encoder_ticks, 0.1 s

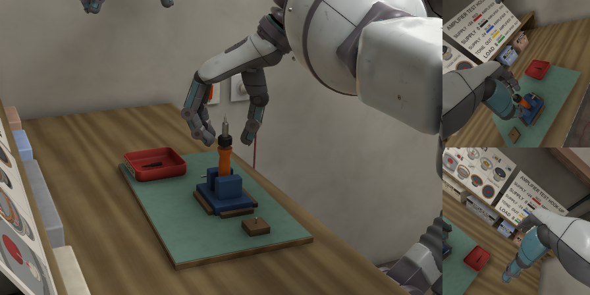R joints 55 136 -24 132 107 -31 29, 535 -450 315, 0 0 -100, 100 0 0, 119, tips 21 -14 152, 30 130 154, 6 130 155. L joints 119 15 -88 130 50 -85 76, 486 -203 135, -1 -1 -100, -77 63 0, 40, tips 21 -27 153, 34 -88 154, 9 -87 154. Torso joints 291. Camera 963 510 451, -51 -78 -37, -84 54 2
2675,3591,1780,3546,3264,1696,2382,119,21,-14,152,30,130,154,6,130,155,3400,2220,1051,3532,2614,1082,2912,40,21,-27,153,34,-88,154,9,-87,154,291

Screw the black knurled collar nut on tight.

2675,3591,1780,3546,3264,1696,2382,119,21,-14,152,30,130,154,6,130,155,3397,2196,1041,3531,2592,1017,2999,38,21,-28,153,33,-87,154,9,-86,154,291
